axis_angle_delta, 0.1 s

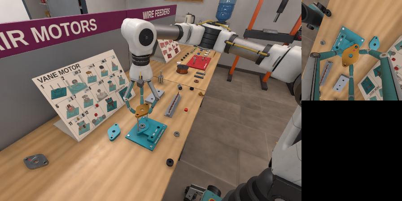R 532 69 986, 0 0 -100, 99 13 0, 57, tips 0 -38 199, 29 16 199, -30 15 199. Base. Camera 245 422 1377, 45 -66 -61, -81 -59 4

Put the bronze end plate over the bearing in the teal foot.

position: 0.0 0.0 -0.9; rotation: 0.07 0.08 0.99 0.5; gripper: 4.2; thumb: 0.0 1.4 -0.2; index: -0.9 -1.0 -0.3; middle: 0.9 -1.0 -0.3
